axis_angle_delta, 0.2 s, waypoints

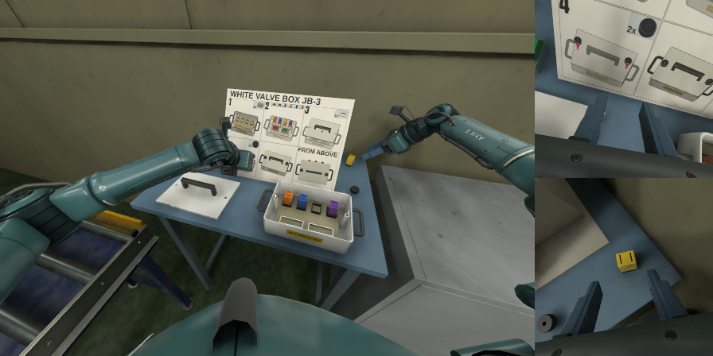R 614 -442 83, 46 44 -77, 69 -72 0, 54. L 569 14 101, 65 -23 -72, -34 -94 -1, 39. Base. Head -7 41. Camera 113 -10 441, 75 -9 -66, -12 -99 0

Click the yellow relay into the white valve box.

right position: 0.0 0.0 -0.1; rotation: 0.57 -0.81 -0.13 0.5
left position: 5.4 8.0 -1.1; rotation: 0.00 0.00 1.00 1.5; gripper: 4.2
base: 0.0 0.1 0.0
head: -0.2 0.0
